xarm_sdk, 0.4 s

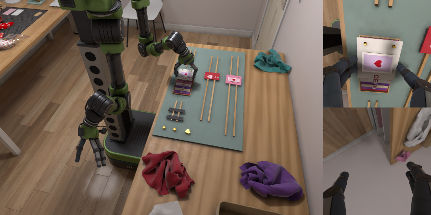R 119 -688 160, 16 -74 -65, 90 -16 41, 126, tips 0 -75 146, 12 74 147, -12 74 147. L 386 21 59, -1 0 -100, 100 0 -1, 85, tips 0 52 145, 12 -50 147, -12 -50 147. Base. Camera 540 -1070 985, -19 64 -74, 97 24 -4
right.set_servo_cartesian([119.2, -687.7, 159.8, 148.1, 39.6, 57.9])
right.set_gripper_position(850)
right.move_thumb(0.0, -74.8, 145.6)
right.move_index(11.5, 73.6, 146.7)
right.move_middle(-11.5, 73.6, 146.7)
left.set_servo_cartesian([385.8, 20.6, 59.4, -179.5, 0.1, 89.8])
left.set_gripper_position(576)
left.move_thumb(0.0, 52.3, 145.3)
left.move_index(11.5, -50.3, 146.6)
left.move_middle(-11.5, -50.3, 146.7)
base.move(0.0, 0.0, 0.0)

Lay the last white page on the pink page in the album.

right.set_servo_cartesian([119.1, -687.4, 159.9, 148.0, 39.7, 57.9])
left.set_servo_cartesian([386.1, 20.0, 50.5, -179.5, 0.1, 89.8])
left.set_gripper_position(590)
left.move_thumb(0.0, 54.1, 145.2)
left.move_index(11.5, -51.9, 146.5)
left.move_middle(-11.5, -51.9, 146.6)
base.move(0.0, 0.1, 0.0)
